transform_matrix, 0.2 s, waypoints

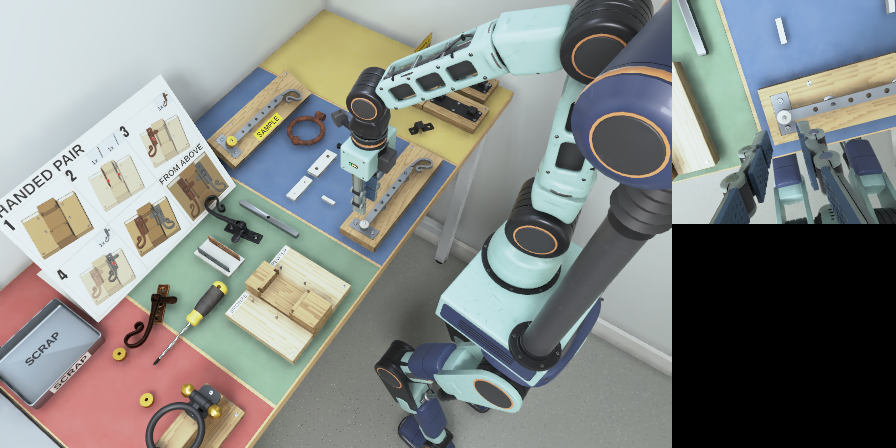R 337 100 133, 0 0 -100, 12 -99 0, 29. Base. Camera -68 633 1045, 37 -41 -83, -74 -67 -1
matrix: 0.993 0.116 0.000 0.337 0.116 -0.993 -0.004 0.100 -0.001 0.004 -1.000 0.133; gripper: 0.029
base: 0.000 0.000 0.000

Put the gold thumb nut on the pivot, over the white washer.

matrix: 0.993 0.116 -0.001 0.337 0.116 -0.993 -0.004 0.100 -0.001 0.004 -1.000 0.132
base: 0.000 0.002 0.000
